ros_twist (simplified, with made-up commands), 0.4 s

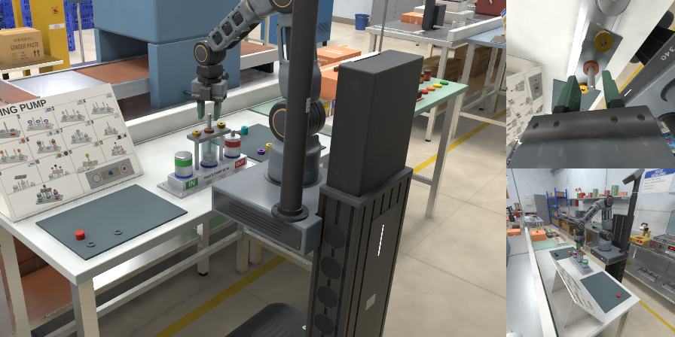R 378 11 200, 0 1 -100, -87 -50 -1, 37. Base. Camera -704 1056 730, 59 -69 -43, -75 -66 4

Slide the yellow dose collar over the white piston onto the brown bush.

twist: {linear: {x: -0.002, y: -0.068, z: 0.151}, angular: {x: 0.00, y: 0.01, z: -0.08}}
gripper: {position: 0.037}
cmd_vel: {linear: {x: 0.000, y: 0.000}, angular: {z: 0.000}}
